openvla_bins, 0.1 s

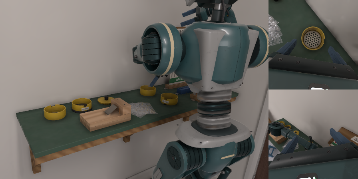R 265 -376 1218, -86 21 46, 23 -65 73, 110. L 124 -48 1417, -51 74 43, 30 -32 90, 110. Base. Camera 524, 5 -94 -35

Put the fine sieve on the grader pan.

128 128 128 128 128 128 255 125 132 130 128 128 128 255 128 128 128
